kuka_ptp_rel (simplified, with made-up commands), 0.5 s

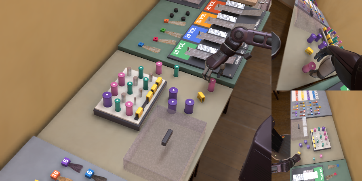R joints 92 72 -95 92 121 -65 -58, 469 -294 69, 0 0 -100, 34 94 0, 35, tips 13 15 104, 20 63 105, 5 64 106, -8 34 55, -18 33 50. Torso joints 549. Base. Camera -85 672 1049, 52 -49 -70, -69 -72 -1

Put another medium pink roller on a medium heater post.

PTP_REL {A1 -2.65, A2 -0.22, A3 -0.27, A4 -0.36, A5 -0.12, A6 2.35, A7 -1.66}
GRIP(23.9)
SET_thumb({thumb_x 0.0, thumb_y 6.2, thumb_z 0.0})
SET_index({index_x 0.0, index_y -5.9, index_z 0.0})
SET_middle({middle_x 0.5, middle_y -7.8, middle_z -0.4})
